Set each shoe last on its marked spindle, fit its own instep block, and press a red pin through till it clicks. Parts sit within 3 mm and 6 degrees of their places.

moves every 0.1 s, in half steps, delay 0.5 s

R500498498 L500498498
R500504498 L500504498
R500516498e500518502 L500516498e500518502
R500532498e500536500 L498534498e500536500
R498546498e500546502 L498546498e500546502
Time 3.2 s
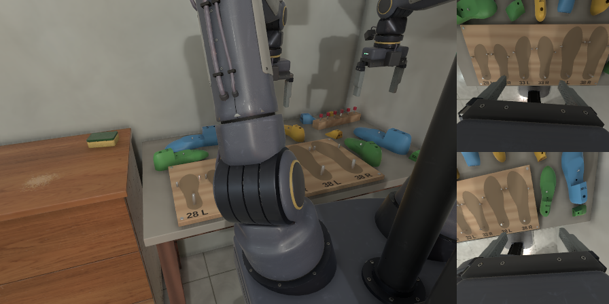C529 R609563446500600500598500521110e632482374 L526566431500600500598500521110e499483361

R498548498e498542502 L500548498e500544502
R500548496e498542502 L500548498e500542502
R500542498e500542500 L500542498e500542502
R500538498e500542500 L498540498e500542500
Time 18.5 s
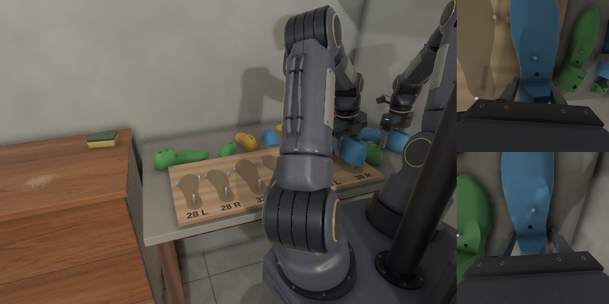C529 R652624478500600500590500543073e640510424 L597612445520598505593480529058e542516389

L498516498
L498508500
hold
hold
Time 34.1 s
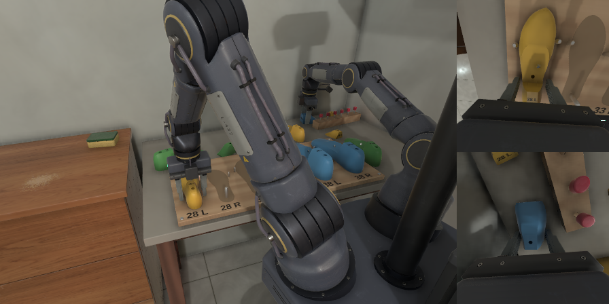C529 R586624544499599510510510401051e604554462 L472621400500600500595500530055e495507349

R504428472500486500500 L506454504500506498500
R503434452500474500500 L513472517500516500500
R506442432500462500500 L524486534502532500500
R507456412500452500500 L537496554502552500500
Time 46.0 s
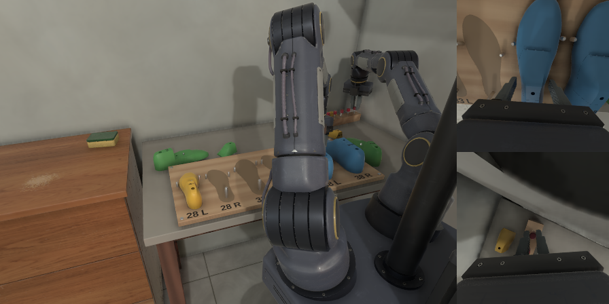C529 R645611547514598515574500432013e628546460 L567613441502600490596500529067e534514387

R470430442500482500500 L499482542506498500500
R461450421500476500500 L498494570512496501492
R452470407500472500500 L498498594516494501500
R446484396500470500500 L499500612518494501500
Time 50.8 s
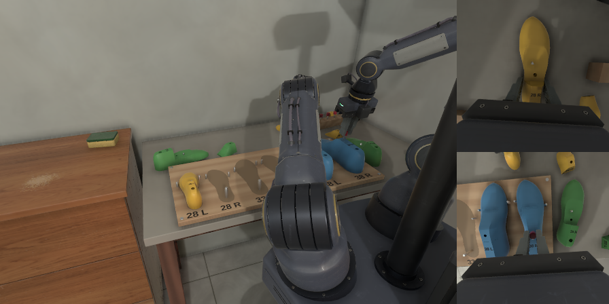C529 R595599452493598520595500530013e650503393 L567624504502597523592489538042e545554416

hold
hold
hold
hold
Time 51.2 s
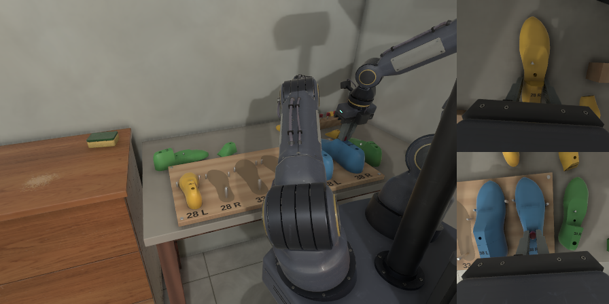C529 R595603452493598521595500530013e648503395 L567624504502597523592489538041e545554416

hold
R502508496
R502498496498500500512
hold
R500496496
hold
R500496496
hold
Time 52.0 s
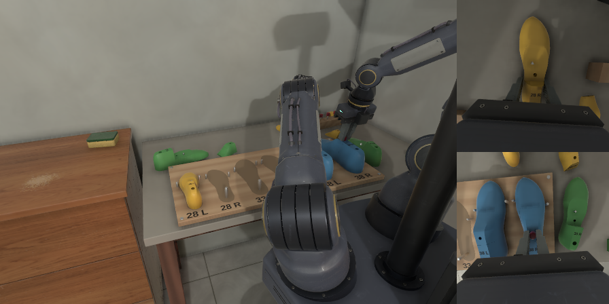C529 R595603452493598521595500530013e648503395 L567624504502597523592489538041e546555416

L498496496
R498492498 L498488496
R498482498 L498478496
R500470498 L493458488
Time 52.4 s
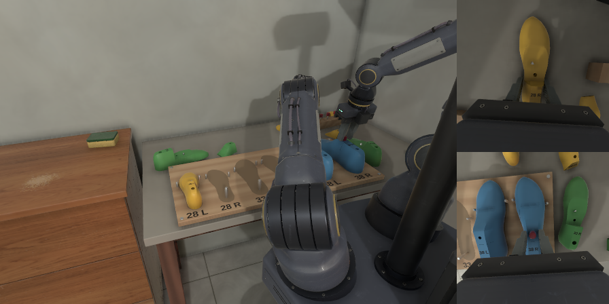C529 R596603451493598520595501530025e648503395 L567624504502597523592489538041e545554416

R502464500 L484440475
R505470510 L467434456502502500500
R510484525500500498500 L452442437
R521494547 L439458420500502500500
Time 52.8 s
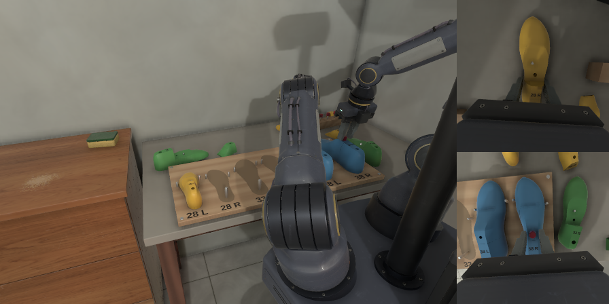C529 R596601451493598520595501530025e649503395 L567623504502597523592490538041e545554416

R530498568 L430474407
R537498584 L426488401500504500500
R540498595500500500503 L428496401
R542498597 L430498403498502500500
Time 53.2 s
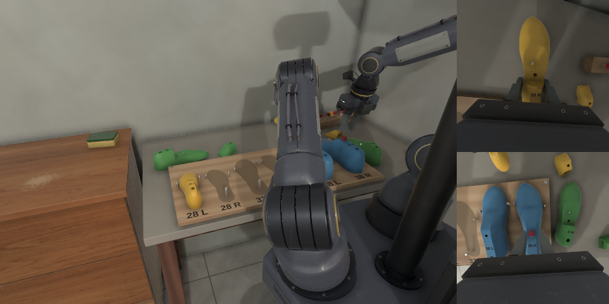C529 R597595453493598520595501530025e651504392 L562611497502597523592489537041e542541411

R544500597 L430498403498504502500
R544500597 L430498403
R544498597 L430498405500502500500
R544498599 L428498405500502500500
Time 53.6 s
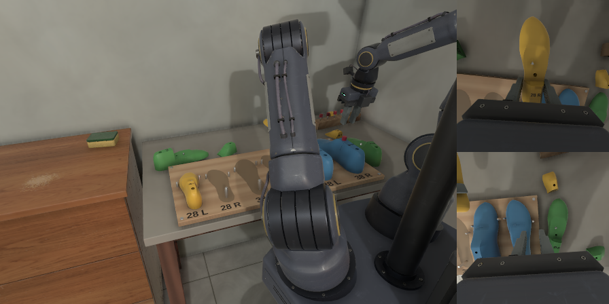C529 R603595469494598519595500530025e646503398 L547607478503597524593489535041e529521396

R542498597 L430498405498504500500
R542498597 L430498405
R542498597 L430498405500502500500
R542500599 L430498405500504500500
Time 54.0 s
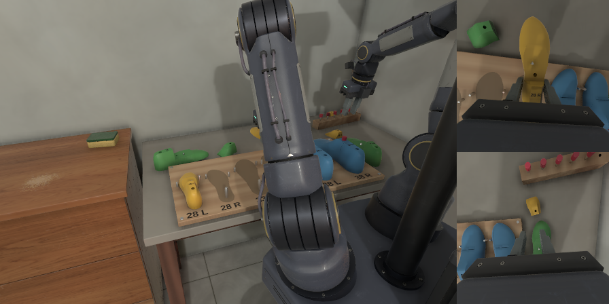C529 R613595492493598519595500531028e639504410 L532607457503597523594489534041e519510380

R544504599 L430496405
R542514593 L430498407500502502500
R537526584 L435498414500502502500
R528538566 L448500431
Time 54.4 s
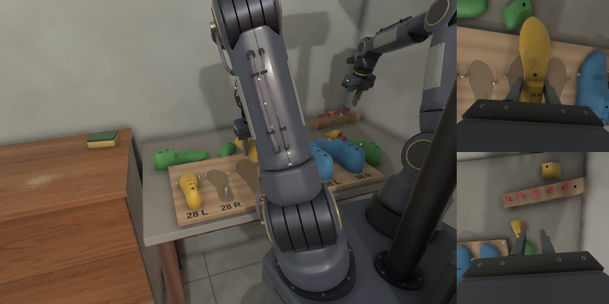C529 R622595513493598519595500531028e634510426 L516607437504597523594489532041e509505362

R521544547 L461504448498502500500
R512534527 L480510471
R505520510 L491512487
R500506502 L496508494
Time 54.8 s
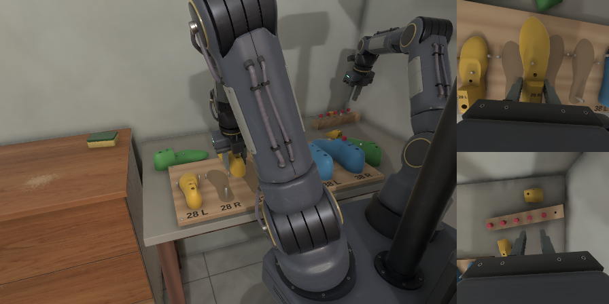C529 R631597534493598519595500531028e632524444 L501607417504597524595489529041e504503343

hold
R500498498 L500498500502500500500
hold
hold
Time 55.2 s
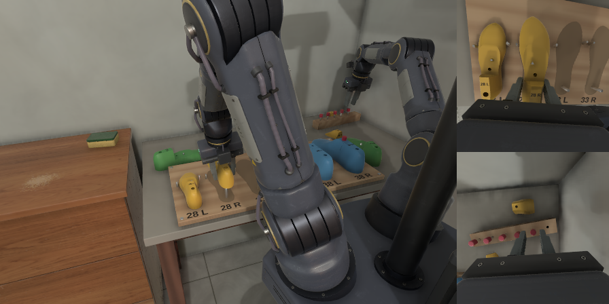C529 R635606543493598519595500531028e633537454 L495609408504597522595489528041e504503334

hold
hold
hold
L500498500
hold
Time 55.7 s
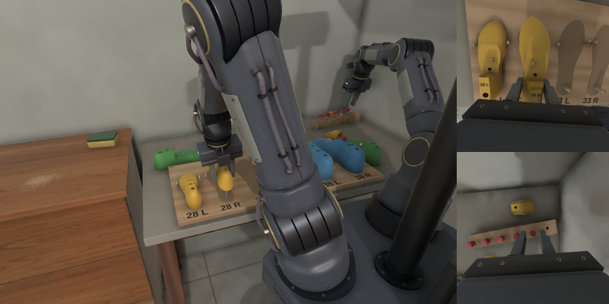C529 R635606544494598520595500530028e633538455 L494610408504597523595489528041e503503335

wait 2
R498500496 L500500496
R498502496 L500504496502498500500
R498504496 L500506496
R498504496 L500506498
R500504496 L500508498500500502500
R500506496 L500508498
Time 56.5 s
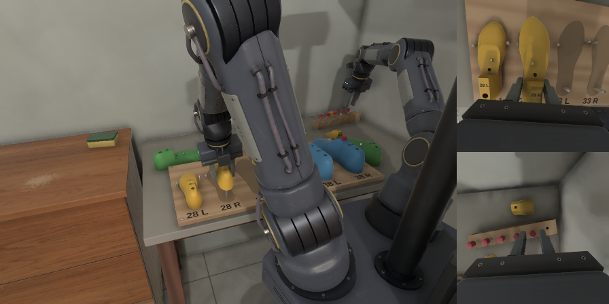C529 R635607544494598520595500530028e633538455 L494610408504597523595489528041e503503335

R500510498 L500504498500500500500
R500514498 L500498498
R500514498
R500510498
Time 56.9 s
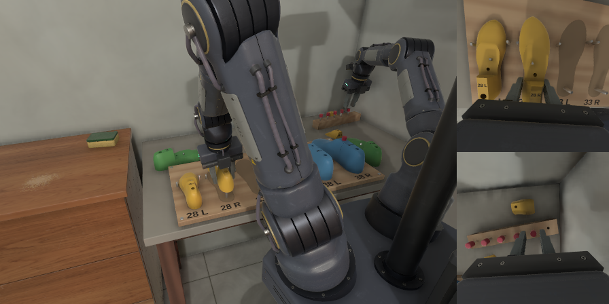C529 R635608543494598520595500530028e633537454 L494612408504597523595489529041e503503336

hold
hold
hold
L500510498
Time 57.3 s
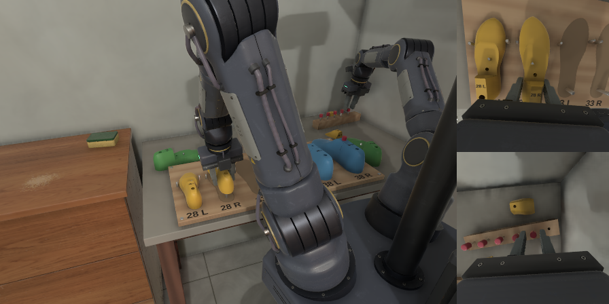C529 R635611543494598520595500530028e633538455 L495613408504597523595489529041e503503337

L500522498
L500528498
L500526498
L500518498
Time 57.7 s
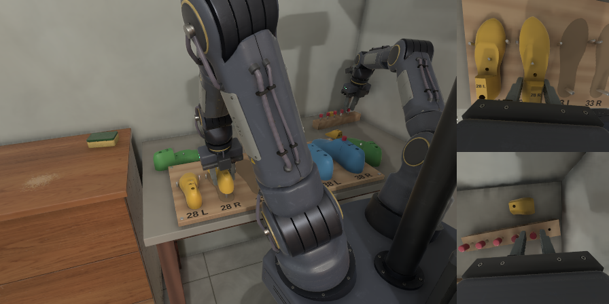C529 R635612543494598520595500530028e633538455 L495613408504597523595489529041e503503337

L500510498
hold
hold
L500498498
